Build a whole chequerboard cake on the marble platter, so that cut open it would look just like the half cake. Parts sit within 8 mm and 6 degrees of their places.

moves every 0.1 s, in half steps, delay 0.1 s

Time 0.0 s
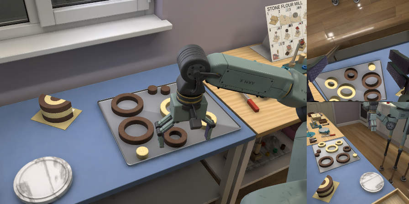C539 R526653399500600500401500484120e611622401

hold
B504500500
B513500500
B527500500
B540500500
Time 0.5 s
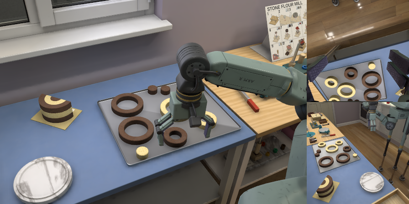C539 R526653402500600500401500483120e611622403

B551500501
B559500501
B564500501
B566500500
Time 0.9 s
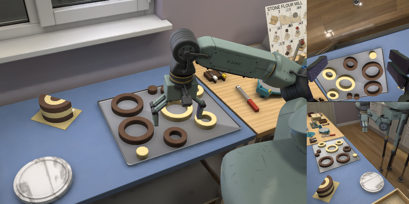C539 R522653424500600500401500483120e607622422

B565500501
B559500501
B552500501
B542500500
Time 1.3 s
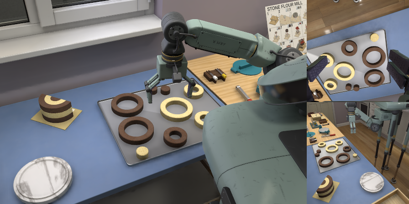C539 R517653452500600500401500483120e602622454

B531500500
B518500500
hold
hold
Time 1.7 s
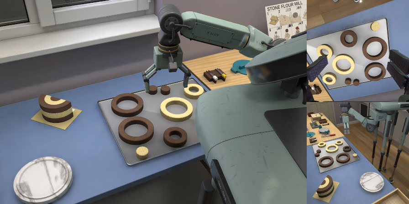C539 R515653461500600500401500483120e600622463

hold
hold
hold
hold
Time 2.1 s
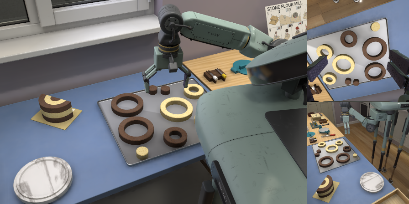C539 R515653461500600500401500483120e600622463

hold
R492510510500500500460
R481520525500500500460
R468536541500500500460
R458546556500500500460
